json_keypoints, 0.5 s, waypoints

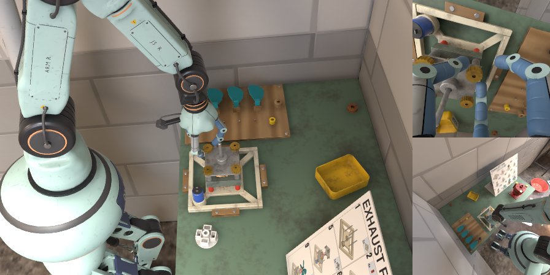R 306 -16 95, 1 0 -100, 50 86 1, 42, tips 0 -27 146, 26 15 146, -26 15 147. Base. Camera 215 -779 1035, 8 64 -77, 96 -25 -10
{"arm": {"points": [304.6, -16.4, 215.2, 290.4, -42.8, 95.0, 321.5, 10.4, 95.5], "thumb": [0.0, -27.2, 146.3], "index": [25.6, 14.8, 146.5], "middle": [-25.7, 15.0, 146.6]}, "base": [0.0, 0.0, 0.000]}

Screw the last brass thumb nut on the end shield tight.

{"arm": {"points": [311.7, -26.0, 214.5, 314.0, -57.7, 94.6, 312.1, 5.1, 94.4], "thumb": [0.0, -28.9, 146.2], "index": [26.1, 15.0, 146.5], "middle": [-25.8, 14.9, 146.5]}, "base": [0.2, 0.0, 0.000]}
